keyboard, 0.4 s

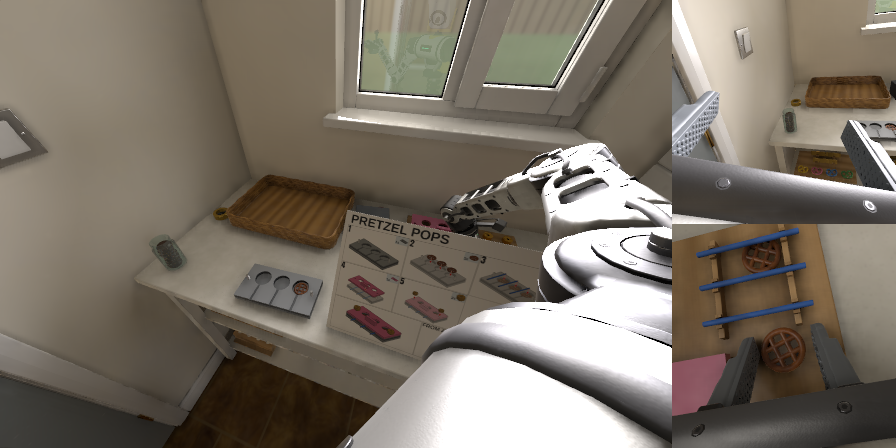R 448 550 447, 57 80 -19, -30 0 -95, 47. L -518 151 -91, 6 7 100, 93 35 -8, 110. Base. Head -36 42. Camera 574, 0 67 74, 100 0 0

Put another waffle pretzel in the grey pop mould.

R> x11
